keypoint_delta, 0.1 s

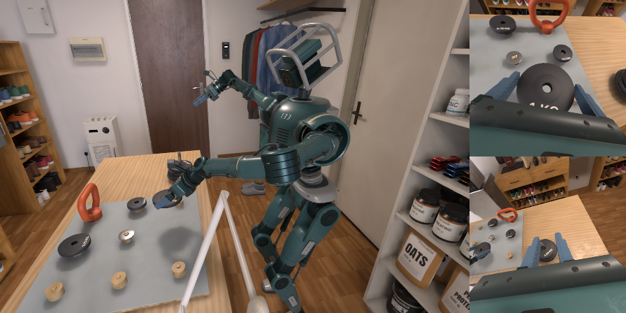R -197 258 1194, -80 57 -18, -21 1 98, 30. L -253 497 731, -74 65 16, 21 0 98, 106. Base. Camera 632, 0 42 91, 100 1 0

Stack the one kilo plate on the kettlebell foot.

R501500500500499501500499501 L481482543512499501495499536 B500500500
